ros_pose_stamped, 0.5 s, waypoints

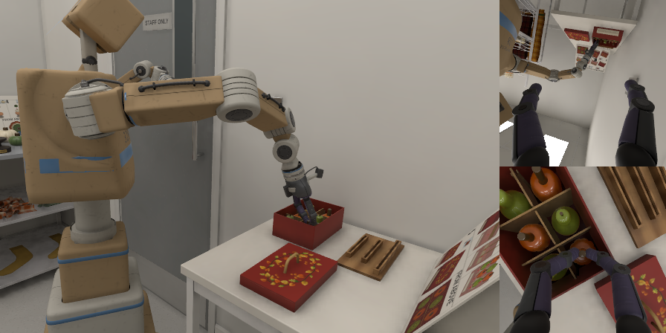R 576 -290 65, 37 -6 -93, -5 -100 4, 7, tips 0 -13 146, 0 11 146. L 334 265 367, 23 -91 -35, 91 32 -26, 126, tips 0 75 146, 0 -74 147. Base. Camera 45 -1024 450, 40 88 -25, 91 -40 5
right_pose: {position: {x: 0.5755, y: -0.2902, z: 0.0652}, orientation: {x: 0.981, y: -0.023, z: 0.192, w: 0.024}}
right_gripper: {position: 0.0071}
right_thumb: {thumb_x: 0.0000, thumb_y: -0.0127, thumb_z: 0.1456}
right_index: {index_x: 0.0000, index_y: 0.0111, index_z: 0.1461}
left_pose: {position: {x: 0.3336, y: 0.2645, z: 0.3667}, orientation: {x: 0.410, y: 0.710, z: -0.412, w: 0.397}}
left_gripper: {position: 0.1261}
left_thumb: {thumb_x: 0.0000, thumb_y: 0.0746, thumb_z: 0.1460}
left_index: {index_x: 0.0000, index_y: -0.0741, index_z: 0.1465}
base: {forward: 0.0000, left: 0.0000, turn_left: 0.000}

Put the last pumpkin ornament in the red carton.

right_pose: {position: {x: 0.5748, y: -0.2900, z: 0.0645}, orientation: {x: 0.981, y: -0.023, z: 0.192, w: 0.024}}
right_gripper: {position: 0.0142}
right_thumb: {thumb_x: 0.0000, thumb_y: -0.0160, thumb_z: 0.1454}
right_index: {index_x: 0.0000, index_y: 0.0146, index_z: 0.1462}
left_pose: {position: {x: 0.3335, y: 0.2643, z: 0.3666}, orientation: {x: 0.411, y: 0.710, z: -0.411, w: 0.397}}
base: {forward: -0.0001, left: 0.0001, turn_left: 0.000}
